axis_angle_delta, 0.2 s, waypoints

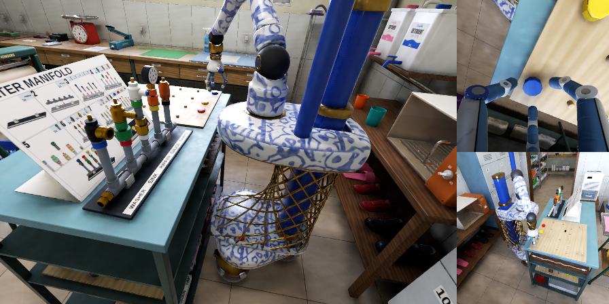R 331 -385 848, 0 0 -100, 100 -4 0, 61, tips 0 -38 147, 34 19 147, -34 19 146. Base. Camera 99 754 1235, 9 -81 -58, -99 -16 6

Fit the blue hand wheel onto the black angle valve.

position: 0.1 0.0 -1.2; gripper: 5.3; thumb: 0.0 0.5 0.0; index: -0.4 -0.2 0.0; middle: 0.4 -0.2 0.0
base: 0.0 0.0 0.0
